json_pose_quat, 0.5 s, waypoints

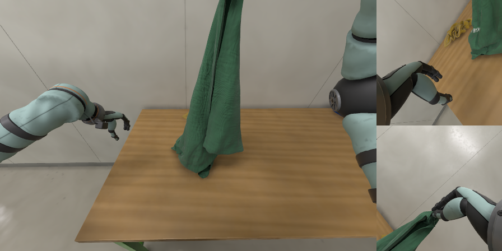R 515 -76 609, 60 17 -79, 75 22 62, 0, tips 11 33 105, 18 41 105, 2 41 103. L 541 255 202, 0 0 -100, -97 26 0, 44, tips 13 -11 105, 18 -68 105, 4 -68 105. Base. Head 0 28. Camera 185 1 524, 78 0 -63, 0 -100 0
{"right": {"position": [0.515, -0.076, 0.609], "rotation": [0.198, 0.569, 0.754, 0.261], "gripper": 0.000, "thumb": [0.011, 0.033, 0.105], "index": [0.018, 0.041, 0.105], "middle": [0.002, 0.041, 0.103]}, "left": {"position": [0.541, 0.255, 0.202], "rotation": [0.001, -0.608, 0.794, -0.001], "gripper": 0.044, "thumb": [0.013, -0.011, 0.105], "index": [0.018, -0.068, 0.105], "middle": [0.004, -0.068, 0.105]}, "base": [0.000, 0.000, 0.000], "head": [0.001, 0.488]}

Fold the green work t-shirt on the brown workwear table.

{"right": {"position": [0.517, -0.076, 0.621], "rotation": [0.203, 0.568, 0.753, 0.264], "thumb": [0.016, 0.065, 0.088], "index": [0.015, 0.021, 0.094], "middle": [0.004, 0.034, 0.100]}, "left": {"rotation": [0.001, -0.605, 0.796, -0.001], "thumb": [0.013, -0.013, 0.104], "index": [0.018, -0.068, 0.106]}}
